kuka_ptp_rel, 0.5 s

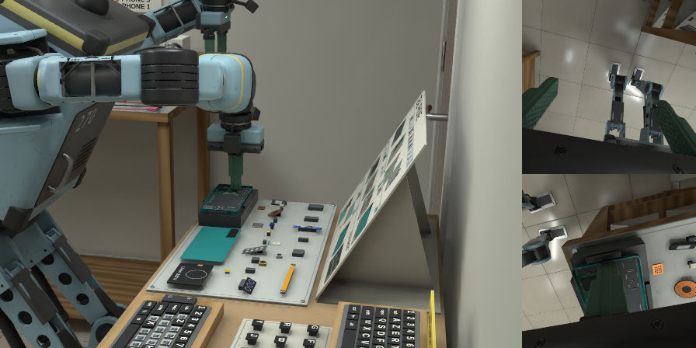R joints 125 21 -104 109 -86 77 -3, 435 -47 897, 0 0 -100, 100 -2 0, 0. L joints 141 57 -77 131 122 -105 80, 329 231 1105, 0 0 -100, 0 -100 0, 110. Torso joints 400. Base. Camera 757 -1616 1405, -16 94 -29, 98 17 1

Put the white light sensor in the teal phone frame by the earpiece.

R: PTP_REL {A1 0.44, A2 0.86, A3 1.09, A4 -3.86, A5 1.58, A6 1.51, A7 -6.48}
L: PTP_REL {A1 -0.03, A2 -0.05, A3 -0.03, A4 -0.07, A5 -0.04, A6 0.00, A7 -0.02}
